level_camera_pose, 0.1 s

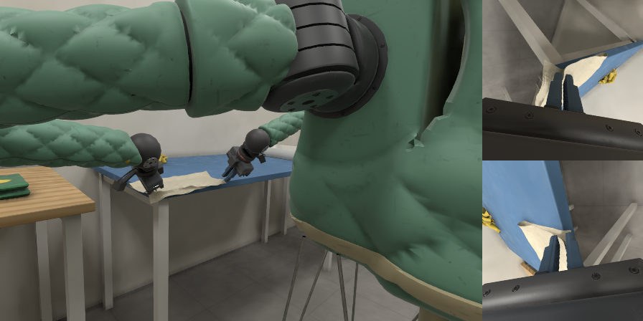R -48 216 1049, -52 73 45, 49 68 -54, 12. L -279 216 827, -18 64 74, -62 -66 42, 5. Base. Camera 1040, 1 14 99, 100 -4 0
R488554512448573545549568446012 L430554457482564574438434542005 B500500500

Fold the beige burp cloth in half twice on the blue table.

R488554513448573545549568446016 L430554457482565574438434542016
